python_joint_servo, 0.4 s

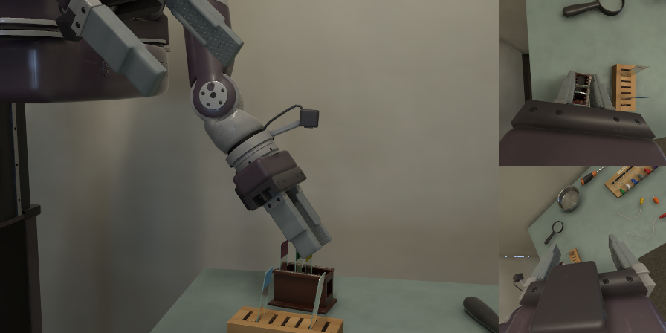R joints 54 -3 35 140 -50 -41 28, 324 -364 307, 72 -13 -69, -39 -89 -24, 94. L joints -50 31 73 59 56 -26 156, 408 -105 84, 59 -14 -79, -25 -97 -1, 30. Torso joints 864. Camera 470 -860 292, -19 97 -15, 98 19 0
right.servo_j([0.948, -0.058, 0.605, 2.446, -0.878, -0.715, 0.493])
right.gripper.move(0.094)
left.servo_j([-0.879, 0.537, 1.283, 1.030, 0.985, -0.451, 2.722])
left.gripper.move(0.030)
torso.move(0.864)

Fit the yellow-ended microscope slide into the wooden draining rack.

left.servo_j([-0.879, 0.528, 1.296, 1.025, 0.972, -0.451, 2.738])
left.gripper.move(0.021)
